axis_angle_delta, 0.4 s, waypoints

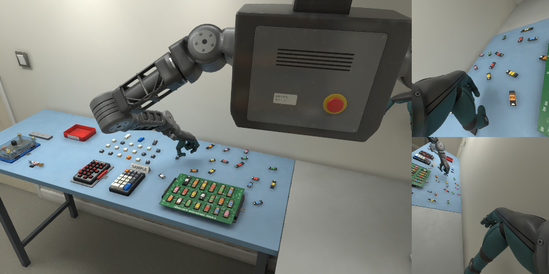R 352 -381 308, 1 -1 -100, 64 77 0, 96, tips 15 -12 123, 21 106 124, 4 106 125, -13 107 122. L 326 398 46, 0 0 -100, -73 68 0, 12, tips 17 -27 107, 17 -66 108, 6 -43 74, -10 -41 66. Base. Camera -721 81 803, 83 19 -52, 23 -97 1

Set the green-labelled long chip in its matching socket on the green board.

right position: 0.0 0.0 0.0
left position: 9.9 2.7 -0.5; rotation: 0.00 0.00 1.00 34.9; thumb: 0.0 0.0 0.0; index: 0.0 0.0 0.0; middle: 0.0 0.0 0.0; ring: 0.0 0.0 0.0
